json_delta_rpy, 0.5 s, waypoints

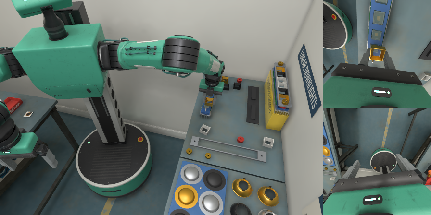R 577 38 1115, 0 0 -100, 0 -100 0, 110. L 123 656 871, 1 0 -100, 36 93 1, 39. Base. Camera 880 430 1633, -69 -2 -72, 3 100 -6

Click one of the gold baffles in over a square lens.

{"right": {"position": {"x": 0.3, "y": 0.6, "z": -0.2}, "rotation": {"roll": 0.0, "pitch": -0.1, "yaw": 0.0}}, "left": {"position": {"x": -3.7, "y": -8.6, "z": 0.9}, "rotation": {"roll": -0.1, "pitch": 0.1, "yaw": 1.0}, "grip": 0.26}}
